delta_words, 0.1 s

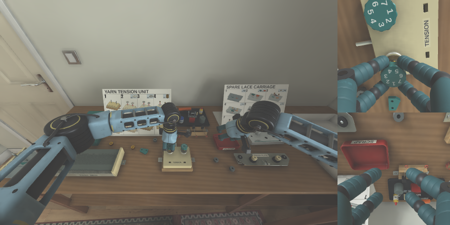R 265 414 330, 0 91 42, -100 0 0, 30, tips 19 -23 131, 19 23 131, -19 23 131, -19 -23 131. L 5 502 328, 0 100 0, -18 0 -98, 9, tips 19 12 131, 19 -14 131, -19 -14 130, -19 13 131. Base. Head 0 40. Camera 598, 0 65 76, 100 0 0

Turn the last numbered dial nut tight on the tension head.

R right 0 open 1t500501499i500500500m500500500r500500500 L right 0 cw 35 close 9t500496499i500508497m500507498r500491496 B500500500
